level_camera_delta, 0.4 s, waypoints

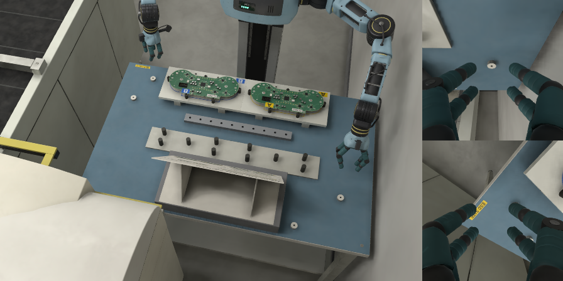R -295 1427 1282, -10 99 -5, 46 0 -89, 40, tips 18 -28 131, 19 28 131, -19 29 131, -19 -28 131. L 470 1421 722, -10 88 -46, 98 0 -22, 41, tips 19 29 131, 19 -28 131, -19 -29 131, -19 29 131. Base. Camera 1526, -2 86 50, 100 3 0

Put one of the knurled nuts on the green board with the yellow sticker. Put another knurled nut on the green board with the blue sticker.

R501499503500500500501t500500500i500500500m500499500r500500500 L501498503500500500501t500500500i500500500m500500500r500501500 B515500500
